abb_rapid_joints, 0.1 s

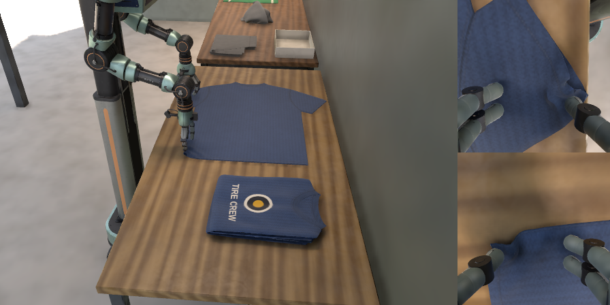R joints -25 -8 102 -7 -77 -94, 260 -199 38, 0 0 -100, -4 100 0, 60, tips 0 -39 146, 12 38 147, -12 38 147. L joints -43 -1 111 -1 -68 -5, 153 232 38, 0 0 -100, -100 9 0, 62, tips 0 40 145, 12 -39 147, -12 -39 147. Torso joints 945. Base. Camera 628 -1482 924, -13 81 -58, 99 16 0
T_ROB_R: MoveAbsJ [-25.4,-7.6,102.1,-6.9,-76.8,-93.9], vmax, fine, tool0;
T_ROB_R: g_MoveTo 60.0;
T_ROB_R: Set_thumb [0.0,-39.1,145.7];
T_ROB_R: Set_index [11.5,38.1,147.0];
T_ROB_R: Set_middle [-11.5,38.0,147.2];
T_ROB_L: MoveAbsJ [-43.2,-1.3,110.8,-0.9,-67.7,-5.4], vmax, fine, tool0;
T_ROB_L: g_MoveTo 61.6;
T_ROB_L: Set_thumb [0.0,40.1,145.3];
T_ROB_L: Set_index [11.5,-38.5,146.8];
T_ROB_L: Set_middle [-11.5,-38.6,146.9];
Set_torso [945.0];
Set_base [0.0,0.0,0.0];

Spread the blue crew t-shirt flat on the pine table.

T_ROB_R: MoveAbsJ [-25.5,-8.0,102.2,-7.3,-76.8,-96.5], vmax, fine, tool0;
T_ROB_R: g_MoveTo 66.2;
T_ROB_R: Set_thumb [0.0,-41.1,145.7];
T_ROB_R: Set_index [11.5,39.1,147.0];
T_ROB_R: Set_middle [-11.5,39.0,147.2];
T_ROB_L: MoveAbsJ [-42.8,-1.3,110.8,-1.0,-68.0,-5.0], vmax, fine, tool0;
T_ROB_L: g_MoveTo 67.0;
T_ROB_L: Set_thumb [0.0,41.1,145.3];
T_ROB_L: Set_index [11.5,-39.5,146.8];
T_ROB_L: Set_middle [-11.5,-39.6,146.9];
Set_base [-0.1,0.1,0.0];
